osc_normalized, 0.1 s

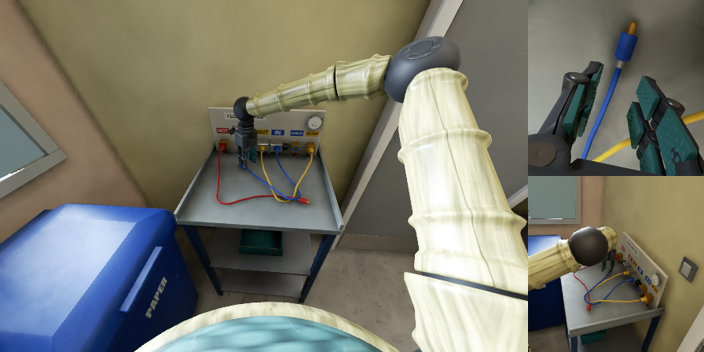R 796 21 69, 3 3 -100, 64 -77 0, 38. Base. Head -4 40. Camera 134 -7 533, 76 -5 -65, -7 -100 0

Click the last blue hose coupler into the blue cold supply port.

[0.000, 0.002, -0.073, -0.004, 0.008, -0.006, 0.32, 0.000, 0.000, 0.000, 0.000, 0.000]
